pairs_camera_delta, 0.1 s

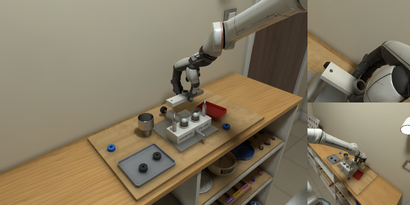R 128 -33 952, 4 86 52, -60 -39 70, 34, tips 21 39 177, 33 95 178, 9 95 178, -14 60 79, -31 60 73. Base. Camera 577, -4 -85 -52

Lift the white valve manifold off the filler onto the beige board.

position x=+1 y=+3 z=+50 rotation rx=+0.8 ry=-0.2 rz=+0.3 grip=-15 thumb thumb_x=+2 thumb_y=+24 thumb_z=-7 index index_x=-1 index_y=-12 index_z=-3 middle middle_x=-1 middle_y=-13 middle_z=-4 ring ring_x=+0 ring_y=+0 ring_z=+0 little little_x=+1 little_y=+0 little_z=+0
